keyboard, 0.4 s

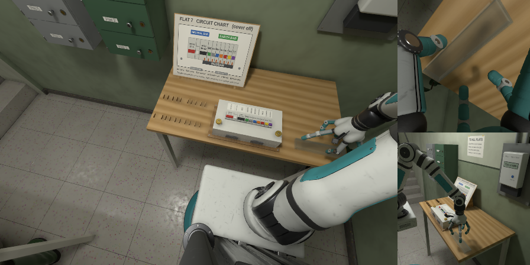R 562 664 289, -1 100 0, 37 0 93, 82, tips 0 -49 147, 110 -36 130, 29 39 146, -29 40 146, -112 -36 129. Base. Camera 760, 0 90 44, 100 0 0

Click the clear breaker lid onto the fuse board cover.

> d15 f4 s3 q6
